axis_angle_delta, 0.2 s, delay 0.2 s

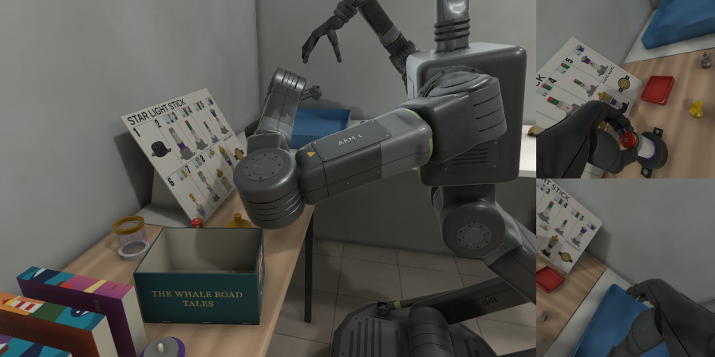R 375 -403 334, 0 0 -100, 100 0 0, 96, tips 15 -12 123, 21 106 124, 4 106 125, -13 107 122, -28 104 102. L 450 11 118, 0 -2 -100, -77 63 -2, 20, tips 16 -28 124, 24 -63 125, 6 -63 125, -10 -42 56, -22 -42 51. Base. Camera 198 812 415, 28 -88 -39, -96 -29 -3

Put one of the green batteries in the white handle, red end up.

right position: 0.0 0.0 0.0
left position: 0.0 0.0 0.9; rotation: 0.11 0.12 0.99 0.5; gripper: 2.6; thumb: 0.0 0.4 0.0; index: 0.0 -0.5 0.0; middle: 0.0 -0.5 0.0; ring: 0.0 0.1 0.2; little: 0.0 0.1 0.1
base: 0.0 0.0 0.0
